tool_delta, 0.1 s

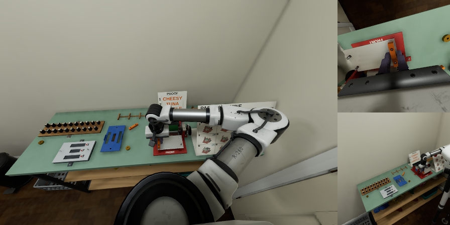R -55 562 306, 0 100 -1, -100 0 -8, 19. Base. Camera 657, 0 73 68, 100 0 0

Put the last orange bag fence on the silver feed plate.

R500500493500501500508 B500500500
